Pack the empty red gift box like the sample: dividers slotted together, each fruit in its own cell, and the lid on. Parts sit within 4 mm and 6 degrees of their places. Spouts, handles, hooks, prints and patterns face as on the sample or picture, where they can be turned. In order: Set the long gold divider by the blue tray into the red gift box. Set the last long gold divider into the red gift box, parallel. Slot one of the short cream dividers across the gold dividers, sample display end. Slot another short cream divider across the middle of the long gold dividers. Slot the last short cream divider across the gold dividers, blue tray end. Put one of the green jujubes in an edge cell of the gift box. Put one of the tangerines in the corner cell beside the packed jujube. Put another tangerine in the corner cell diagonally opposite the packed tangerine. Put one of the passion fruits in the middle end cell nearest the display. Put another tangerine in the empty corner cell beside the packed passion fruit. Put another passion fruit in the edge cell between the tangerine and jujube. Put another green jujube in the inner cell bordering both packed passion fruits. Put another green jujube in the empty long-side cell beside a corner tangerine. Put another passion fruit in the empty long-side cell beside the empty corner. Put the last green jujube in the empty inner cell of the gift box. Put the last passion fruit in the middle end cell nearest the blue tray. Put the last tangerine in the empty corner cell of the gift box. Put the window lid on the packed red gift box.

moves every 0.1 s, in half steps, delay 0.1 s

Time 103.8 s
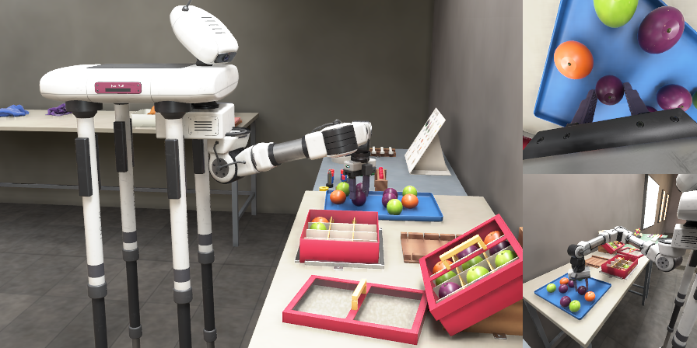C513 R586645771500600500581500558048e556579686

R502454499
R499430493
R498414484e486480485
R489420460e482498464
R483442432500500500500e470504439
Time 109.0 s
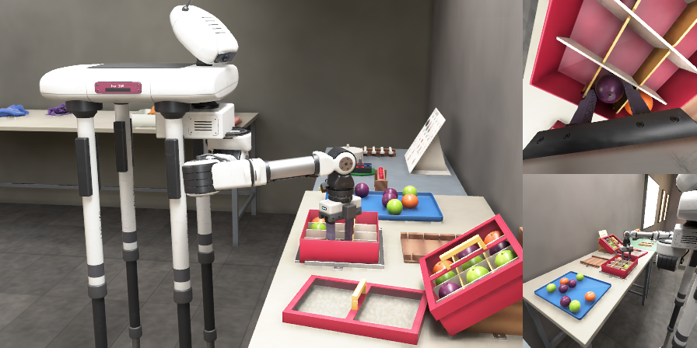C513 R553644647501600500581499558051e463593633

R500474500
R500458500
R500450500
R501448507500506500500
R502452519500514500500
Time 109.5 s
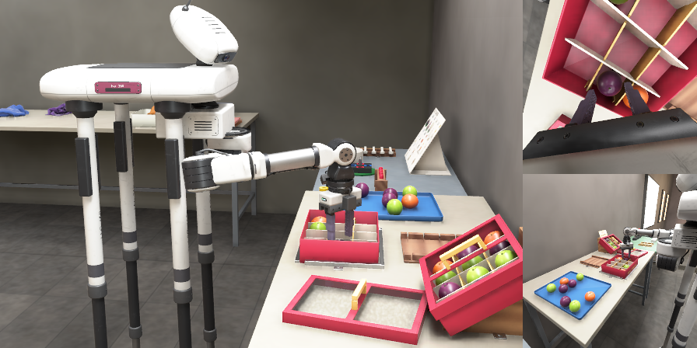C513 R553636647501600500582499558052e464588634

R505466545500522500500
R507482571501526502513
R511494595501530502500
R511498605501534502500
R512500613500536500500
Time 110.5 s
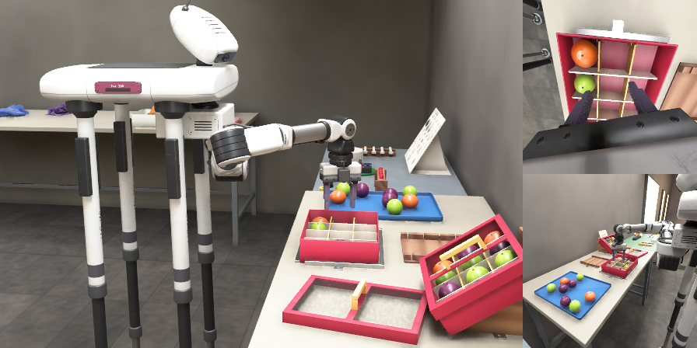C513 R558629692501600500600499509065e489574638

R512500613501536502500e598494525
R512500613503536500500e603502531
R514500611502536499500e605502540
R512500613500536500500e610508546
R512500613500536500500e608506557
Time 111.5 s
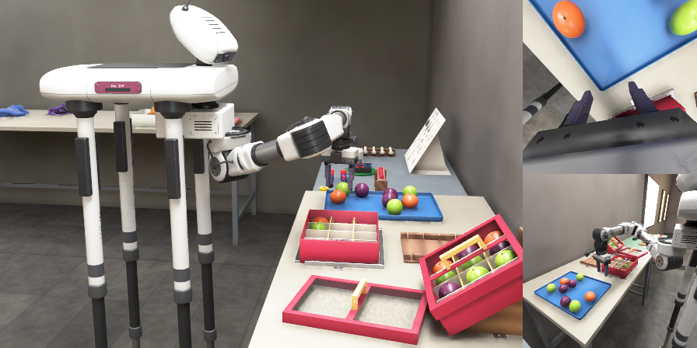C513 R566629750501600500586500449065e541573666

R512500610500534500500e568502594
R511504605500534500500
R509518587502532499500
R507532563502528499500
R505538532502520499500
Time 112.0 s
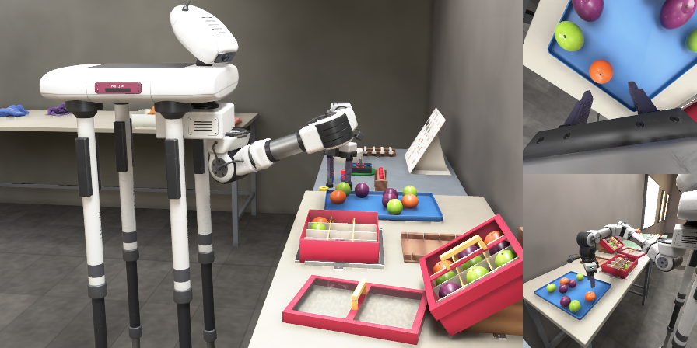C513 R569632775500600500567500426065e554573687

R503532513500512500500
R498518501
hold
R500500500
hold
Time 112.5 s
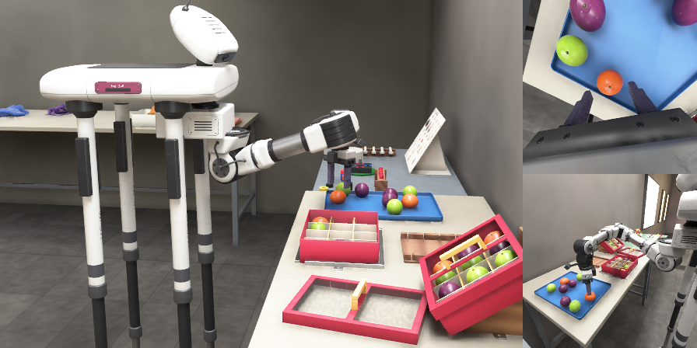C513 R569637778500600500561500421065e556574689

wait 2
R500508500
R500518500502500499497
R501534502
R501542502500500500500
R501538502
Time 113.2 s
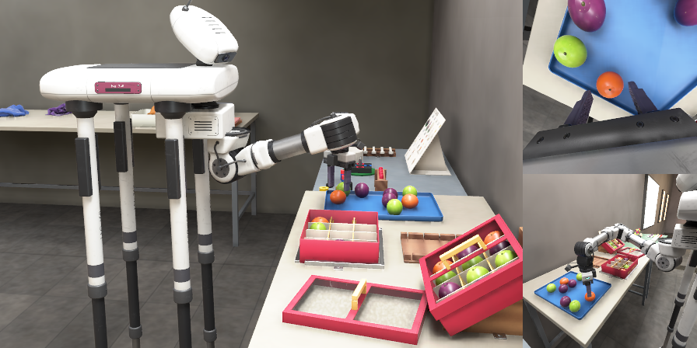C513 R569642778501600500562500421065e557576689

R500526500500500500497
R499512498
R500504500500500500497
hold
R500500500500500500497
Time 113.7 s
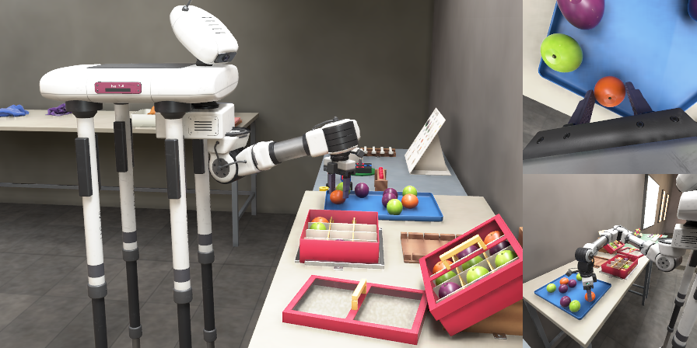C513 R569646778500600500562500421056e557578689

hold
R500500500500500500497
hold
R500494500
R500486500
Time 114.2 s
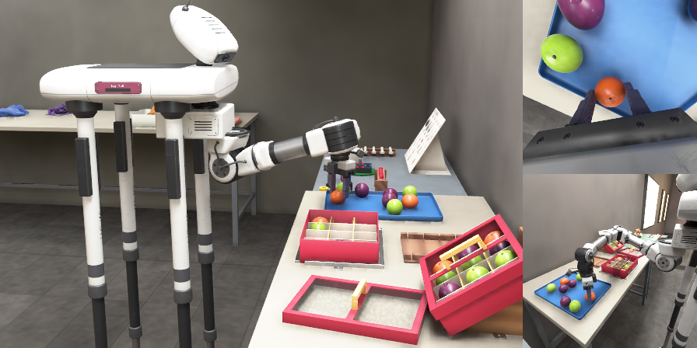C513 R569646778500600500562500421052e557578689

R500470500500500500497
R500456500
R498430494e488478491
R496414482e491498479
R490420455500502500500e481502456
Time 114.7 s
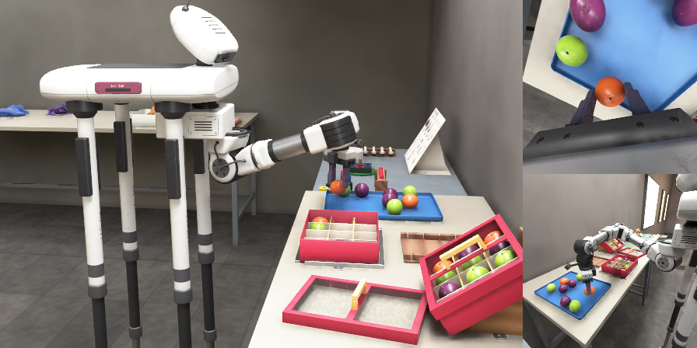C513 R569632777501600500562500421051e555574688

R483444427e467498432
R478470403e451498411
R475488393e442508403
R474500389e432518401
R474500389e422514404
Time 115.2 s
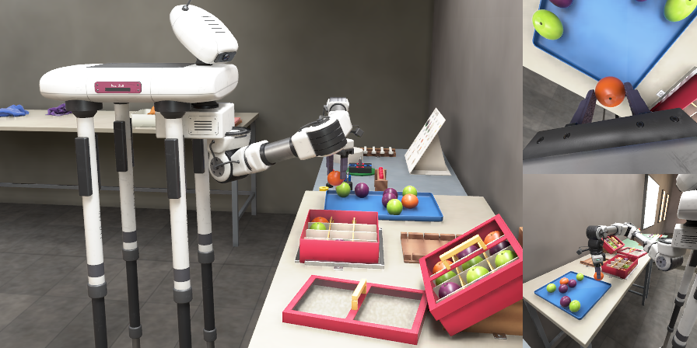C513 R563624753501600501561500421051e542576666

R474500389498502501500e410508405
R474500389e405514412
R474500389
R474500389
R474500389
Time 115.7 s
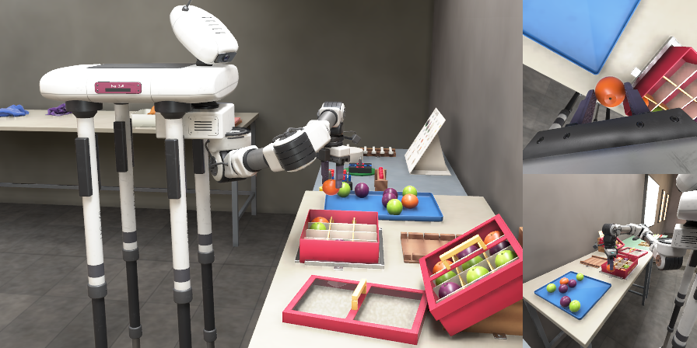C513 R556624725501600500560500420051e518581644

R474500389500502500500e379518443
R475500387e364492456
R475500387e364488469
R474500389e366488481
R475498387e379502488
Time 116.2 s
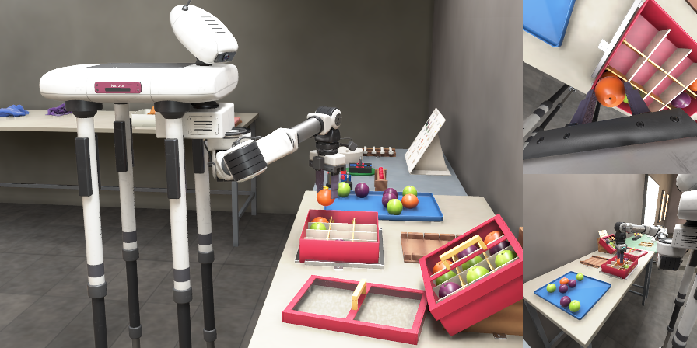C513 R549625696501600500559500420051e484583634

R475498387500502500500e385498499
R475500387e394496507
R475500387e405498511
R474500389e414490517
R476500392e430492517
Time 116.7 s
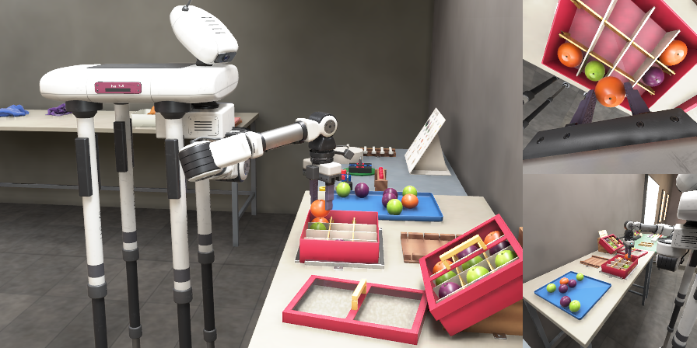C513 R541625668501600501559500419051e458582636

R478504400497502500500
R483522427
R489542453
R496556478500500500500
R498562494
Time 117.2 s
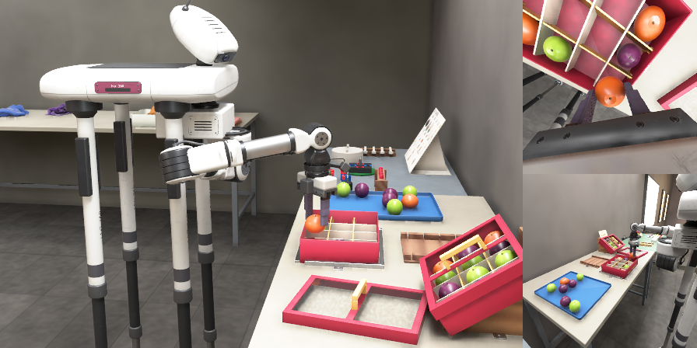C513 R537632651501600500558500418051e449587638

R500552500
R501536502
R501516502
R501506502
R500500500
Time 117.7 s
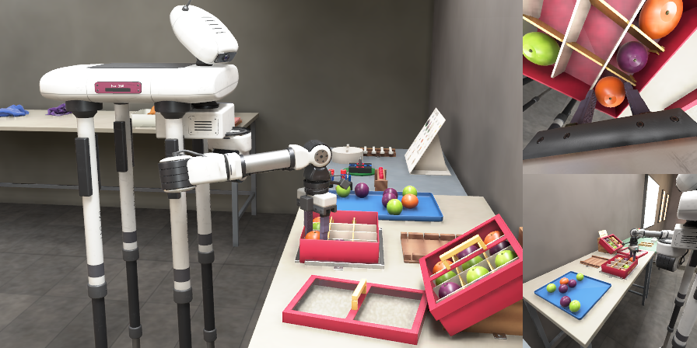C513 R537640651500600500558500418051e448591637

hold
hold
R497504500
R497508500
R499510498
R500508500500500500504
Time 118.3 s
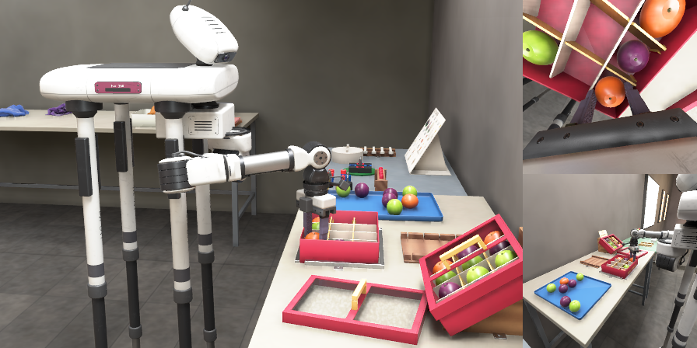C513 R537641651501600500558500418051e448592637

hold
hold
hold
hold
hold
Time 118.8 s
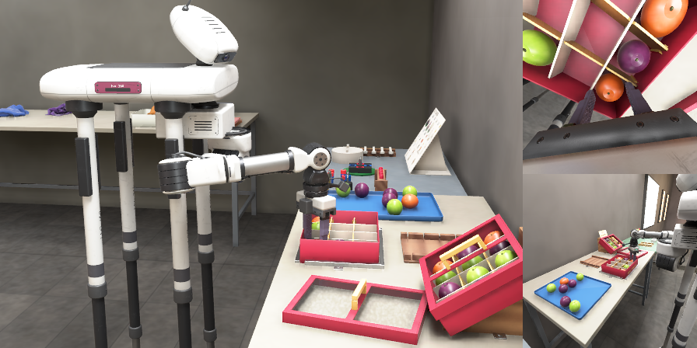C513 R537642651501600500558500418055e448592637

hold
hold
R500494500
R500486500
R500472500
